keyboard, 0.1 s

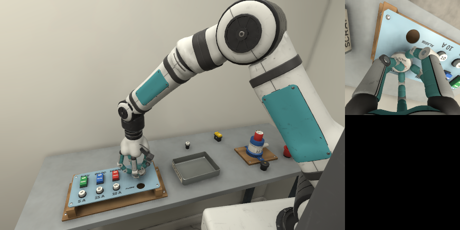R -125 517 559, 0 100 1, -97 0 25, 24, tips 0 -6 133, 28 -16 145, 19 19 143, -18 20 143, -29 -16 146. Base. Camera 590, 1 46 89, 100 -2 0

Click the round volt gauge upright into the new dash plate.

> a3 r1 x20 thumb 0 -19 14 index 35 -13 35 middle 22 30 33 ring -22 30 33 little -34 -14 35
